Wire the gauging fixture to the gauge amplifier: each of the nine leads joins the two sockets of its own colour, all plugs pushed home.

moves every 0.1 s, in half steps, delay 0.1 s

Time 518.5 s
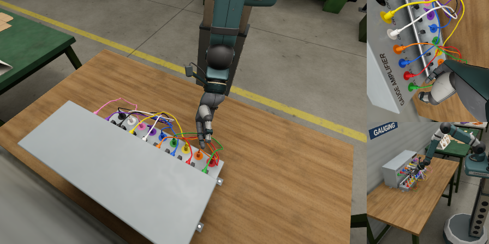C556 R519610308499511401481598511016t515525624i516569626m506543573e535497394

R499496517t501493501i500506500m500500501
R495490537500502500500t500491501i499509500
R490482562500504500500t500492500
R487478580500504500500i500504500
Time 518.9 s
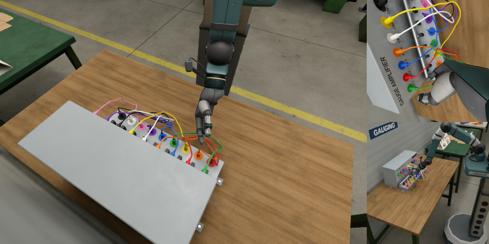C556 R519608313499511401481598511026t515519625i515576626m506543574e535495396

R488474594500506500500
R486472601500506500500
R485472605500508500500
R484472603500508500500
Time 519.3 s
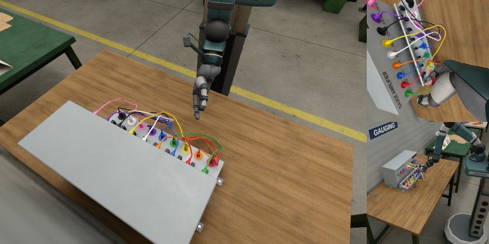C556 R516603333494511401481597512029t515516624i515578626m506543574e533485402

R486474597500508500500
R486476588500508500500
R489482571500508500500
R492488549
